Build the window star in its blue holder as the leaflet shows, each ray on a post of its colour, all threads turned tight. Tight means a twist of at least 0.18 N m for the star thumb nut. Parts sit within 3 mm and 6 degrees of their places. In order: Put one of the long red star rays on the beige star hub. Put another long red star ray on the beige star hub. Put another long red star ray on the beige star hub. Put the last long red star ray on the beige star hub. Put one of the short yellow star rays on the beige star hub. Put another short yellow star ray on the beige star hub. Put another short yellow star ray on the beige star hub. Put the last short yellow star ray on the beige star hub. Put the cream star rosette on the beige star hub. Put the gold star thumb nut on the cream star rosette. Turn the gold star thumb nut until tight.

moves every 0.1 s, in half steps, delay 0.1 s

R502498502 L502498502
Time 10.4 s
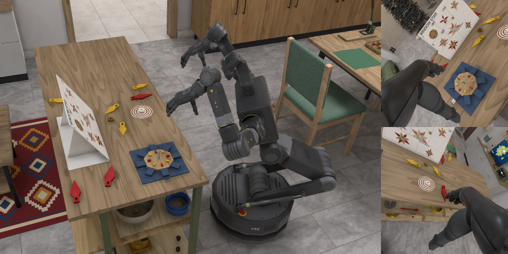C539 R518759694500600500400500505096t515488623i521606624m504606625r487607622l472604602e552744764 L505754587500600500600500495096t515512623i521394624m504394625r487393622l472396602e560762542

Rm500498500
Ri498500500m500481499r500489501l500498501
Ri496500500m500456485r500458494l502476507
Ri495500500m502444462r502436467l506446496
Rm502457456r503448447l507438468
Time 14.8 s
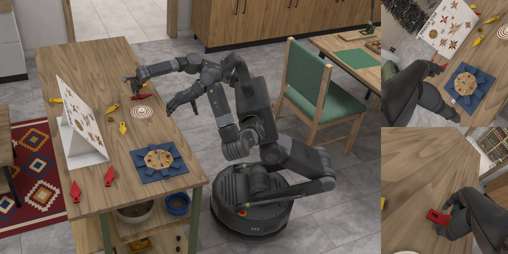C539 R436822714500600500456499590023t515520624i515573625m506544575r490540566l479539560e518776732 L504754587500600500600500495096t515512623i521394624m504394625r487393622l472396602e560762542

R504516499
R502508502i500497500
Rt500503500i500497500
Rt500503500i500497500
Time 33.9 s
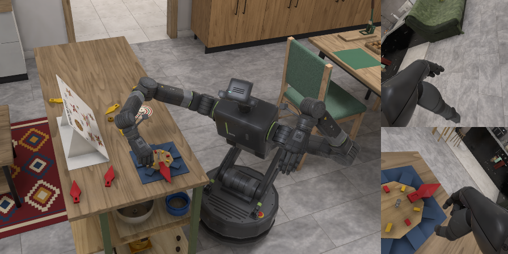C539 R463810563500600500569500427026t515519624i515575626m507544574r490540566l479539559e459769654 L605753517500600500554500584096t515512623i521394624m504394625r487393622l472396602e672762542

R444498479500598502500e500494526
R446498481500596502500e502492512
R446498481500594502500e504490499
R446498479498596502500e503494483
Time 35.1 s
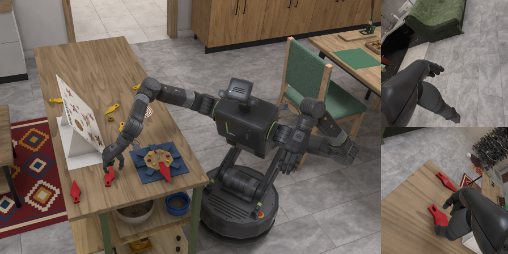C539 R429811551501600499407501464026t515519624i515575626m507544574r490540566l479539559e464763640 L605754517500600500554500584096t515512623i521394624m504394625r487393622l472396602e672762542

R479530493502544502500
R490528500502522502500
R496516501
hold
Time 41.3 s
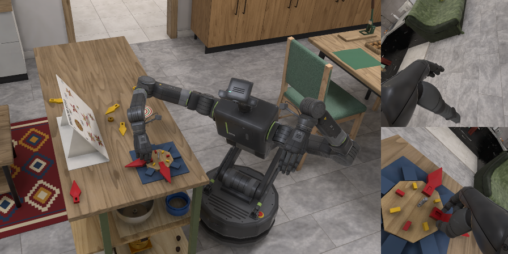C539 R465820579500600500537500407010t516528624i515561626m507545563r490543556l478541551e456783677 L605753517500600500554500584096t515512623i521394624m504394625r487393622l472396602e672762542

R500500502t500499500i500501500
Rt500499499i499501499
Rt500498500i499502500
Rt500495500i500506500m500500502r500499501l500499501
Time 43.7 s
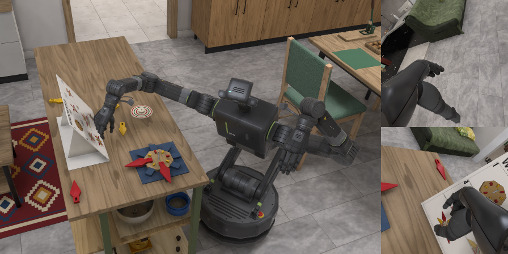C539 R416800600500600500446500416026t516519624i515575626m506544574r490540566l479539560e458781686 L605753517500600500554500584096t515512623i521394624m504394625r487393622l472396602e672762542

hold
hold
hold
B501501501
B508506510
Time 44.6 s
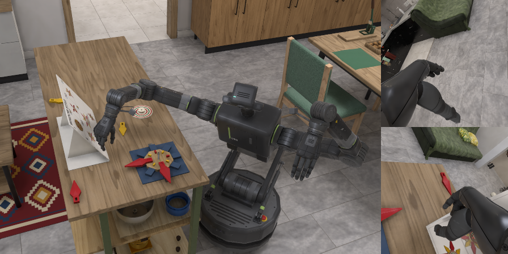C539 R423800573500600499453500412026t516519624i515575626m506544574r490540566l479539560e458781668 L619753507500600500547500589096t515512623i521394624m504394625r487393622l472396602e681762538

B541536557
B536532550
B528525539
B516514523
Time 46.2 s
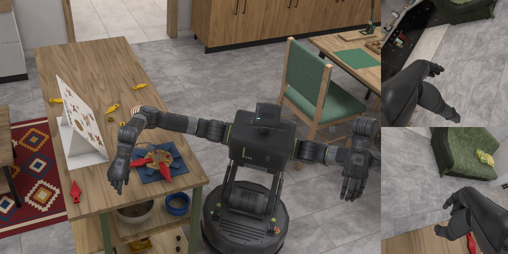C539 R446800517500600500470500405026t516519624i515575626m506544574r490540566l479539560e464782612 L651753487500600500529500596096t515512623i521394624m504394625r487393622l472396602e709762530

R427510512500538500500
R403516514500550500500
R385520515500560500500
R375520515500564500500e505484469
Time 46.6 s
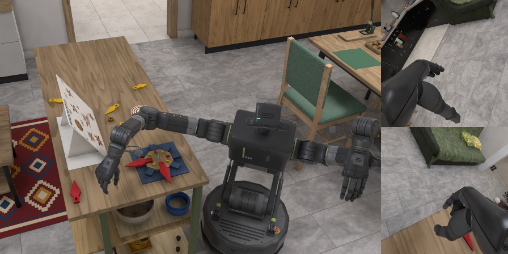C539 R431803519500600500445500417026t516519624i515575626m506544574r490540566l479539560e464782611 L651753487500600500529500596096t515512623i521394624m504394625r487393622l472396602e709762530

R373522515500566502500
R371522517500568502500
R381530518500564502500
R397534515498554502500
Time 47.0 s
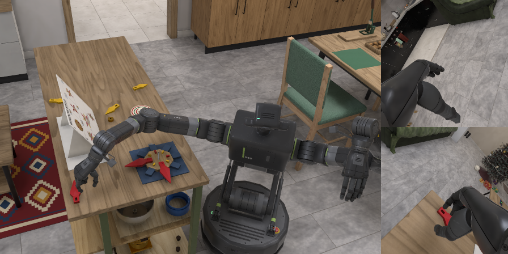C539 R406808522501600500414501449026t516519624i515575626m506544574r490540566l479539560e465779603 L651753487500600500529500596096t515512623i521394624m504394625r487393622l472396602e709762530

R433540509501536504500
R466538504501520504500
R488524502
hold
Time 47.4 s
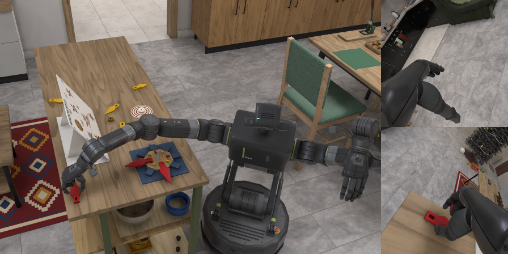C539 R393816524500600500405500469026t516519624i515575626m506544574r490540566l479539560e467780592 L651753487500600500529500596096t515512623i521394624m504394625r487393622l472396602e709762530

R502498502
hold
hold
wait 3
R504494501
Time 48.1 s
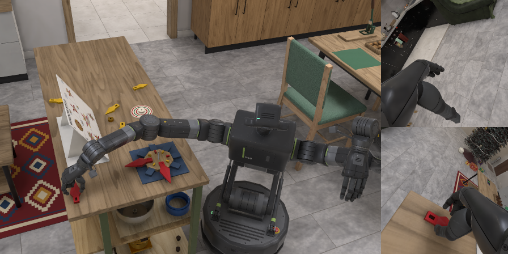C539 R393817524500600500405500469026t516519624i515575626m506544574r490540566l479539560e467781592 L651753487500600500529500596096t515512623i521394624m504394625r487393622l472396602e709762530

hold
hold
hold
R502512502
R503526504
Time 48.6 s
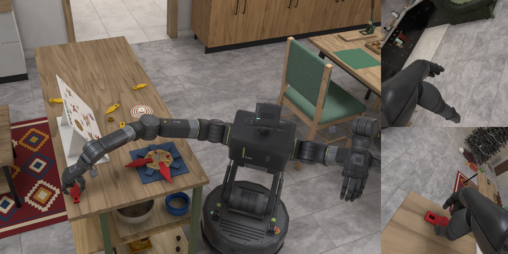C539 R393817524500600500405500469026t516519624i515575626m506544574r490540566l479539560e467781592 L651753487500600500529500596096t515512623i521394624m504394625r487393622l472396602e709762530

R503536504
R503532504498500498500t500503500i500497500
R504524501t500505500i500495500
R502514502i500494500e500500500
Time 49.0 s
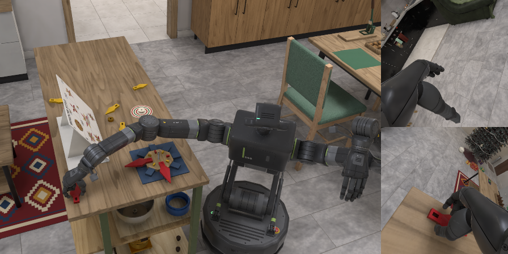C539 R393823524500600500405500469025t516519624i515575626m506544574r490540566l479539560e466784594 L651753487500600500529500596096t515512623i521394624m504394625r487393622l472396602e709762530

R502506502t500504500i500494500
R502500502t499504500i499494500
Rt500504500i500494500
Rt499504500i500494500
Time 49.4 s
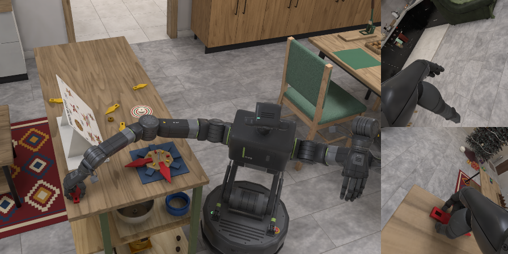C539 R393825524500600500405500469017t516524624i515568626m506544574r490540566l479539560e466784595 L651753487500600500529500596096t515512623i521394624m504394625r487393622l472396602e709762530

Rt500505500i501493500
Rt500505500i501493500
Rt500506499i501492498
R502490502t501519494i503479492m500500498r500500498l500500498
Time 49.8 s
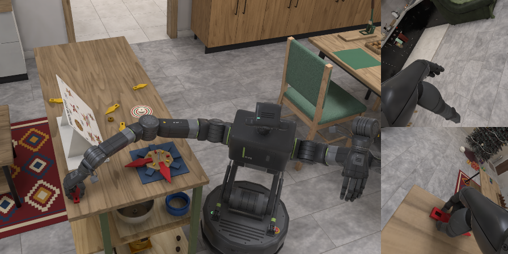C539 R393825524500600500405500469011t515528625i515564627m506544574r490540566l479539560e466784595 L651753487500600500529500596096t515512623i521394624m504394625r487393622l472396602e709762530

R502472502t503531487i506469484m500500497r500500497l501500497
R510446498t504535485i506467483
R523424492t505537484i507467483m500500497r500500497l501501497
R547422478m500500497r500500497
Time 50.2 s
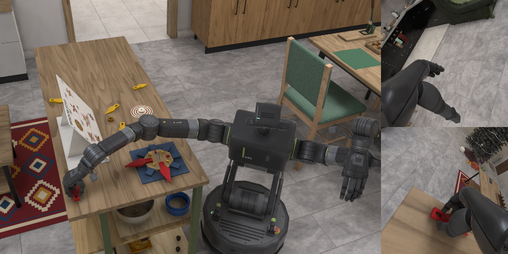C539 R394821524501600500405500469009t515528624i516561625m506544571r490540563l479539557e466782594 L651753487500600500529500596096t515512623i521394624m504394625r487393622l472396602e709762530

R577434463m500500497l500500498
R599452451500498502500t505536484m500500497r500500497l500500498e506476499
R609468448e507474495
R613478447502498500500m500500497r500501497l500501498
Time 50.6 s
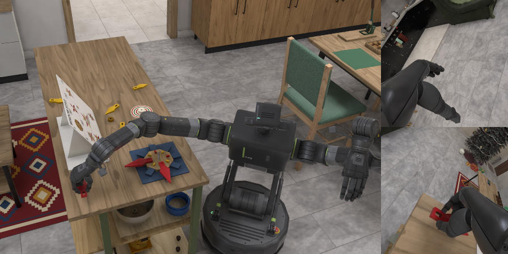C539 R406808517500600499405500469009t515529624i515561625m506544568r490540560l479540554e467777594 L651753487500600500529500596096t515512623i521394624m504394625r487393622l472396602e709762530

R615482445502498498500
R615480445
R615480445500498498500m500500497r500501499l500501498
R613482447500498500500e522474460
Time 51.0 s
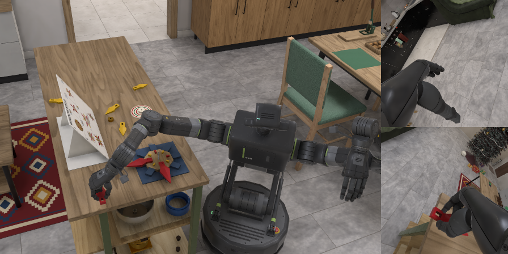C539 R428805506500600500405500468009t515529624i515561625m506544565r490541558l479541552e469773591 L651753487500600500529500596096t515512623i521394624m504394625r487393622l472396602e709762530

R613482445e527472455
R607482448500498500500m500501499r499501499e530472448
R599484451e532478446
R583486460500498498500
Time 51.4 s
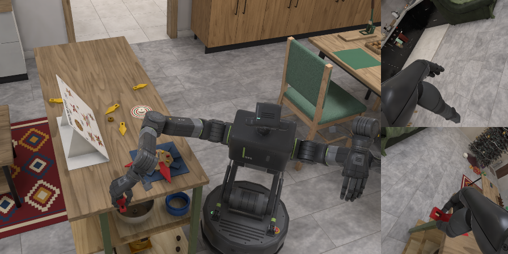C539 R450802495499600500406499467009t515529624i515561625m506545563r490542557l478541551e473768582 L651753487500600500529500596096t515512623i521394624m504394625r487393622l472396602e709762530

R564488471
R542490483
hold
hold
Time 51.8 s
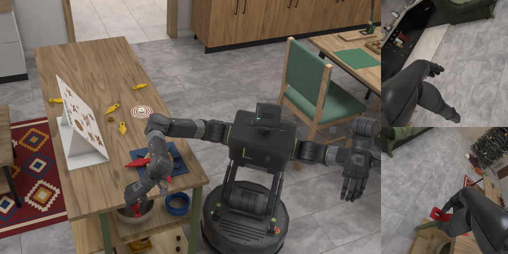C539 R463800488500600500406500466009t515529624i515561625m506545562r490542556l478542551e478765575 L651754487500600500529500596096t515512623i521394624m504394625r487393622l472396602e709762530

hold
hold
R500498502500498500500
B499499500
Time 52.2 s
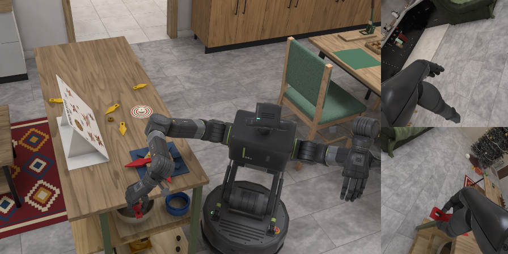C539 R464800488500600500406500466009t515529624i515561625m506545562r490542556l478542551e478765575 L651753487500600500529500596096t515512623i521394624m504394625r487393622l472396602e709762530

B495496500
B490491500
B484487500
B479482500
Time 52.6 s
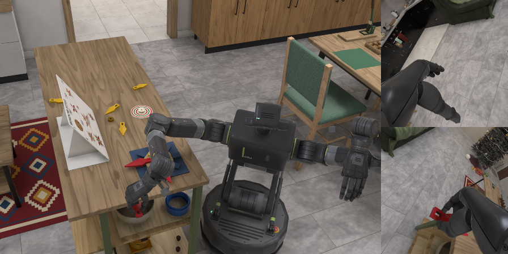C539 R463800489500600500406500465009t515529624i515561625m506545562r490542556l478542551e477765577 L651754489500600501529499596096t515512623i521394624m504394625r487393622l472396602e708762532

B473478499
B469474499
B464470499
B460467500
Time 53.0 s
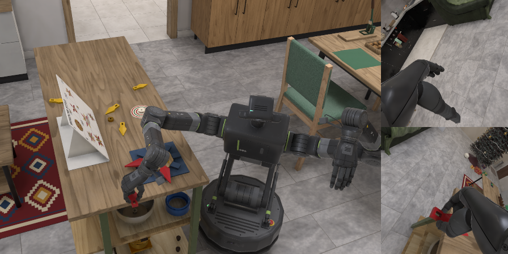C539 R457800503500600500406500465009t515529624i515561625m506545562r490542556l478542551e471765591 L645754502500600500530500595096t515512623i521394624m504394625r487393622l472396602e702762545

B456464500
B453461500
B450458499
B448456499
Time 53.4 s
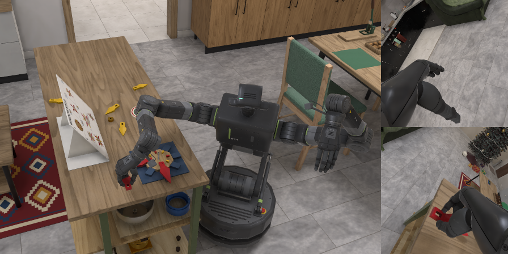C539 R448800525500600500406500465009t515529624i515561625m506545562r490542556l478542551e462765613 L636754525500600500530500595096t515512623i521394624m504394625r487393622l472396602e693762567

B446454499
B445454499
B444454499
B443453500
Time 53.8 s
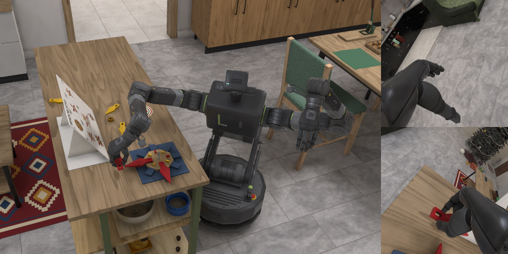C539 R436800553500600500406500466009t515529624i515561625m506545562r490542556l478542551e450765641 L623753552500600500530500595096t515512623i521394624m504394625r487393622l472396602e681762594

B443453500
B443453499
B446455499
B447455499
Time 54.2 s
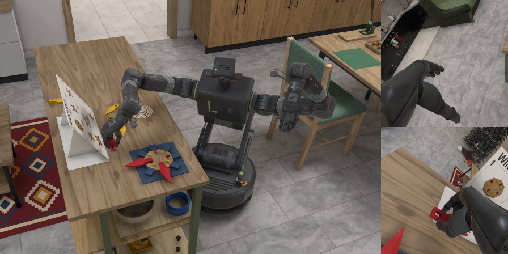C539 R424800583500600500406500466009t515529624i515561625m506545562r490542556l478542551e439765670 L611753581500600500530500595096t515512623i521394624m504394625r487393622l472396602e669762623

B450458499
B453461499
B457464500
B461467500
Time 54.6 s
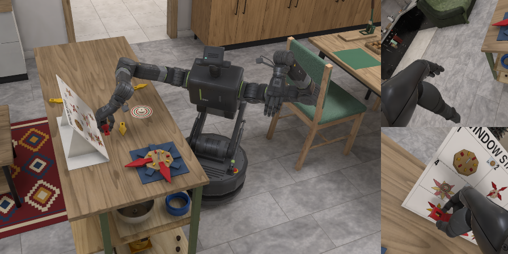C539 R413800609500600500406500466009t515529624i515561625m506545562r490542556l478542551e428765696 L600753607500600500530500595096t515512623i521394624m504394625r487393622l472396602e658762649

B464470499
B469474499
B473478500
B479483500
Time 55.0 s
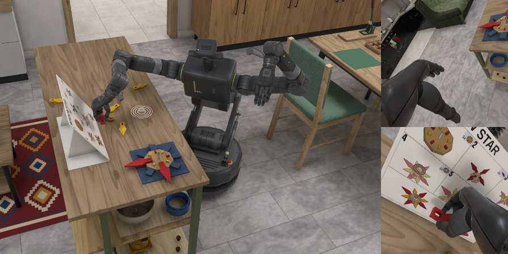C539 R405800628500600500406500466009t515529624i515561625m506545562r490542556l478542551e420765715 L592753626500600500531500595096t515512623i521394624m504394625r487393622l472396602e650762667

B484487500
B490491500
B495496500
hold
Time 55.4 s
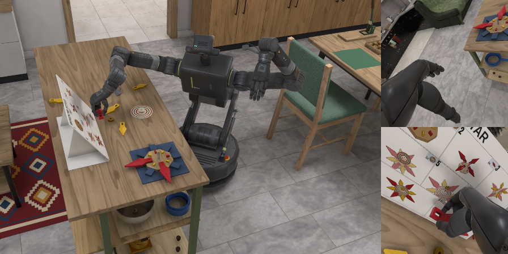C539 R401800637500600500406500466009t515529624i515561625m506545562r490542556l478542551e417766723 L589753634500600500530500595096t515512623i521394624m504394625r487393622l472396602e647762676

hold
hold
hold
hold
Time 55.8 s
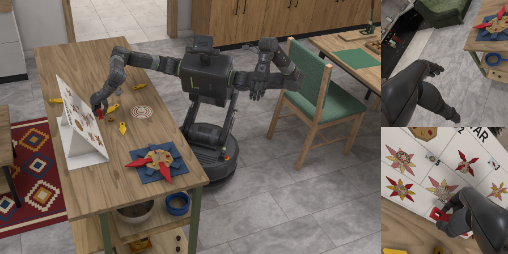C539 R402800637500600500406500466009t515529624i515561625m506545562r490542556l478542551e416765724 L589754634500600500531500595096t515512623i521394624m504394625r487393622l472396602e647762676

hold
hold
R519500493 L500498502
R541502481
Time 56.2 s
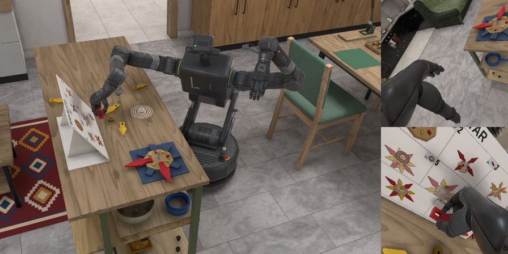C539 R401800637500600500406500466009t515529624i515561625m506545562r490542556l478542551e416765724 L589753635500600500531500595096t515512623i521394624m504394625r487393622l472396602e647762677

R569506466500498500500
R588510455
R603512449e550490437
R612514443500498500500e561490429
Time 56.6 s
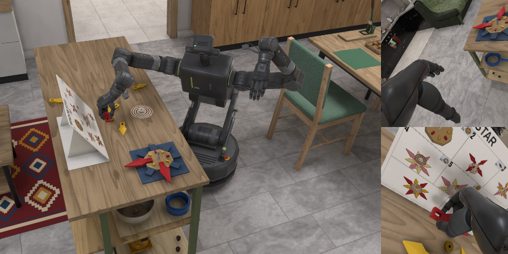C539 R413801631500600500406500466009t515529624i515561625m506545562r490542556l478542551e421765717 L589753635500600500531500595096t515512623i521394624m504394625r487393622l472396602e647762677

R616514442e569496426
R618514442500498500500e575504425
R616516442500498500500e583506425
R616512442e590508430
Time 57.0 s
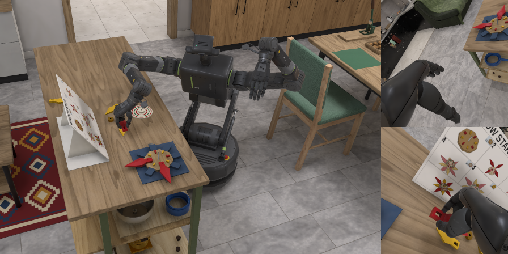C539 R436805618500600500406500465009t515529624i515561625m506545562r490542556l478542551e433764703 L589754635500600500531500595096t515512623i521394624m504394625r487393622l472396602e647762676

R616514442e602514430
R616516442498498500500e607520436
R609520446e608526444
R594524454498498500500e600532453
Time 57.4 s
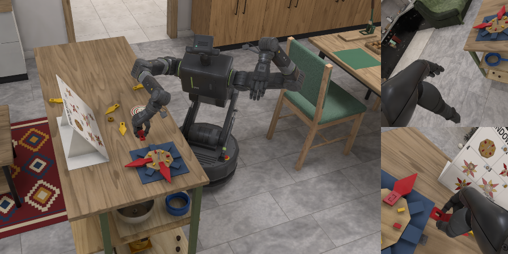C539 R459808606500600500407500464009t515529624i515561625m506545562r490542556l478542551e452766689 L589754635500600500531500595096t515512623i521394624m504394625r487393622l472396602e647762677

R562530470e572530468
R534536484500498498500
R512524496
hold
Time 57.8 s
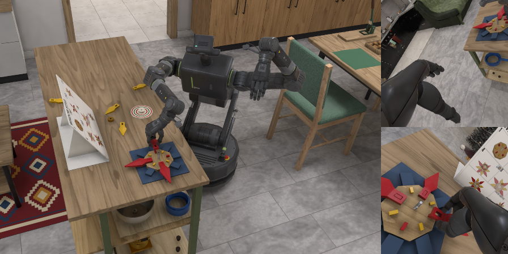C539 R473814598500600500407500463009t515529624i515561625m506545562r490542556l478542551e466771682 L589753635500600500531500595096t515512623i521394624m504394625r487393622l472396602e647762677

R498498502498500500500
hold
hold
R495500505500502500500
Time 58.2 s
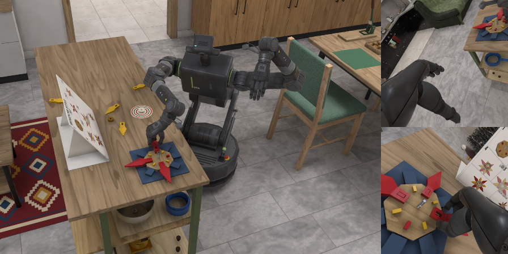C539 R473815598500600500407500462009t515529624i515561625m506545562r490542556l478542551e466772682 L589754635500600500531500595096t515512623i521394624m504394625r487393622l472396602e647762677

R491502506
R493504505500502500500
R496504503500502500500
R498506502
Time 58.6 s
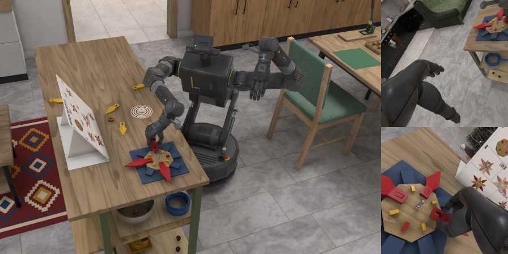C539 R472816598500600500407500464009t515529624i515561625m506545562r490542556l478542551e466772682 L589754635500600500531500595096t515512623i521394624m504394625r487393622l472396602e647762677

R498508502
R498510502
R500510502
R500506502
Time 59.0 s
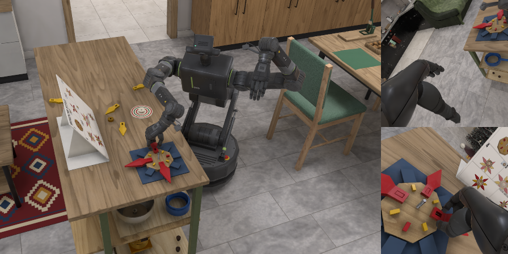C539 R472818598500600500407500464009t515529624i515561625m506545562r490542556l478542551e466773682 L589754635500600500531500595096t515512623i521394624m504394625r487393622l472396602e647762677

Ri507467484r500501499
hold
hold
hold
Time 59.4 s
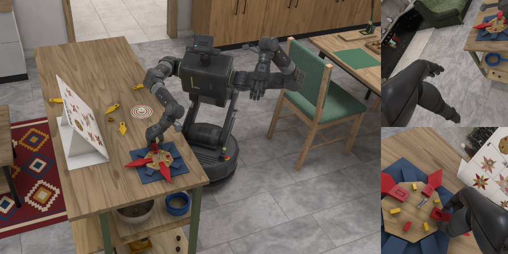C539 R472819598500600500407500464009t515529624i515562626m506545562r490543556l478542551e466773682 L589754635500600500531500595096t515512623i521394624m504394625r487393622l472396602e647762677

hold
R495500505
hold
hold
hold
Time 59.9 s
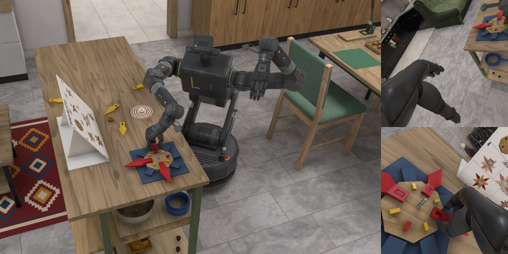C539 R472820598500600500407500464009t515529624i515562626m506545562r490543556l478542551e465773682 L589754635500600500531500595096t515512623i521394624m504394625r487393622l472396602e647762677

R498500502
R498504502t503527490i505474489
Rt501510497i501491497
R498502502t500499500i500501500
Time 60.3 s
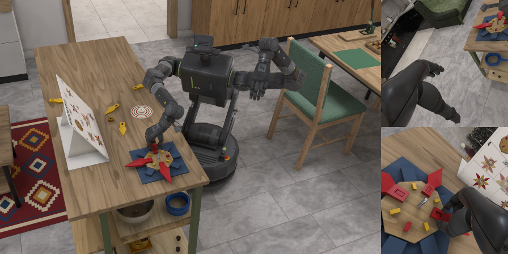C539 R472820598500600500407500464009t515529624i515562626m506545562r490543556l478542551e465774682 L589754635500600500531500595096t515512623i521394624m504394625r487393622l472396602e647762677

Rt500499500i500501500
Rt500499500i500502500
Rt501499500i500502500
Rt500496500i499506500m500500502r500499501l500499501
Rt500490499i499512499r500499502
